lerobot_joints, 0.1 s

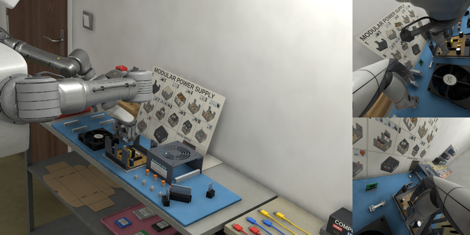R joints 85 9 -88 65 -118 100 -46, 605 59 61, 0 -1 -100, 50 -87 0, 8, tips 17 33 122, 18 68 124, 7 47 80, -11 44 71. L joints 51 69 -64 115 61 -44 24, 636 259 109, 0 0 -100, -78 63 0, 44, tips 14 -21 134, 25 -81 135, 7 -81 136, -11 -43 71. Torso joints 785. Base. Camera -435 -1270 922, 64 65 -41, 74 -67 9
{"right_j1.pos": 85.0, "right_j2.pos": 8.8, "right_j3.pos": -87.5, "right_j4.pos": 64.8, "right_j5.pos": -117.6, "right_j6.pos": 100.4, "right_j7.pos": -46.1, "right_grip.pos": 8, "right_thumb_x.pos": 16.8, "right_thumb_y.pos": 33.0, "right_thumb_z.pos": 121.9, "right_index_x.pos": 18.3, "right_index_y.pos": 68.1, "right_index_z.pos": 124.0, "right_middle_x.pos": 6.9, "right_middle_y.pos": 47.0, "right_middle_z.pos": 79.7, "right_ring_x.pos": -10.6, "right_ring_y.pos": 43.6, "right_ring_z.pos": 71.1, "left_j1.pos": 50.9, "left_j2.pos": 69.4, "left_j3.pos": -64.3, "left_j4.pos": 114.6, "left_j5.pos": 61.4, "left_j6.pos": -44.1, "left_j7.pos": 24.1, "left_grip.pos": 42, "left_thumb_x.pos": 13.7, "left_thumb_y.pos": -20.7, "left_thumb_z.pos": 133.7, "left_index_x.pos": 25.5, "left_index_y.pos": -80.7, "left_index_z.pos": 135.5, "left_middle_x.pos": 6.5, "left_middle_y.pos": -80.7, "left_middle_z.pos": 135.5, "left_ring_x.pos": -10.8, "left_ring_y.pos": -43.2, "left_ring_z.pos": 71.4, "t1.pos": 784.8, "forward.pos": 0.0, "left.pos": 0.0, "turn_left.pos": 0.0}

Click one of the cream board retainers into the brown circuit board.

{"right_j1.pos": 84.4, "right_j2.pos": 8.3, "right_j3.pos": -87.9, "right_j4.pos": 64.2, "right_j5.pos": -118.1, "right_j6.pos": 99.9, "right_j7.pos": -45.5, "right_grip.pos": 8, "right_thumb_x.pos": 17.3, "right_thumb_y.pos": 33.1, "right_thumb_z.pos": 122.0, "right_index_x.pos": 18.2, "right_index_y.pos": 68.0, "right_index_z.pos": 123.7, "right_middle_x.pos": 6.6, "right_middle_y.pos": 47.0, "right_middle_z.pos": 79.8, "right_ring_x.pos": -10.6, "right_ring_y.pos": 43.5, "right_ring_z.pos": 71.0, "left_j1.pos": 50.9, "left_j2.pos": 69.4, "left_j3.pos": -64.3, "left_j4.pos": 114.7, "left_j5.pos": 61.3, "left_j6.pos": -44.1, "left_j7.pos": 24.2, "left_grip.pos": 42, "left_thumb_x.pos": 13.7, "left_thumb_y.pos": -20.5, "left_thumb_z.pos": 133.7, "left_index_x.pos": 25.5, "left_index_y.pos": -81.6, "left_index_z.pos": 135.3, "left_middle_x.pos": 6.5, "left_middle_y.pos": -80.9, "left_middle_z.pos": 135.6, "left_ring_x.pos": -10.8, "left_ring_y.pos": -43.3, "left_ring_z.pos": 70.6, "t1.pos": 784.8, "forward.pos": 0.0, "left.pos": 0.0, "turn_left.pos": 0.0}
